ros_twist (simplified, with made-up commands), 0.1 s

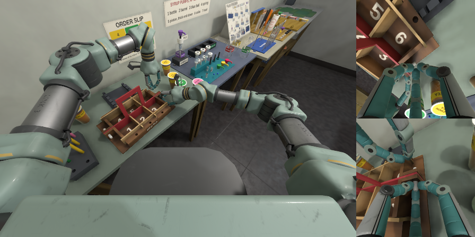R 592 85 38, 35 80 -48, 27 -58 -77, 8, tips 0 -12 146, 11 7 145, -9 6 145. L 632 140 84, -6 3 -100, 79 62 -3, 4, tips 0 12 146, 8 -8 147, -6 -3 147. Base. Head 0 54. Camera 100 0 514, 58 0 -81, 0 -100 0

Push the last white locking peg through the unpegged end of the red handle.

right_twist: {linear: {x: 0.000, y: 0.000, z: 0.000}, angular: {x: 0.00, y: 0.00, z: 0.00}}
right_gripper: {position: 0.000}
right_thumb: {thumb_x: 0.000, thumb_y: 0.000, thumb_z: 0.000}
right_index: {index_x: -0.008, index_y: -0.010, index_z: -0.002}
right_middle: {middle_x: 0.000, middle_y: 0.000, middle_z: 0.000}
left_twist: {linear: {x: -0.018, y: -0.003, z: 0.003}, angular: {x: -0.02, y: -0.01, z: -0.70}}
left_gripper: {position: 0.000}
left_thumb: {thumb_x: 0.000, thumb_y: -0.037, thumb_z: -0.020}
left_index: {index_x: -0.031, index_y: 0.021, index_z: -0.029}
left_middle: {middle_x: 0.040, middle_y: 0.025, middle_z: -0.030}
cmd_vel: {linear: {x: 0.000, y: 0.000}, angular: {z: 0.00}}
head: {pan: 0.00, tilt: 0.00}
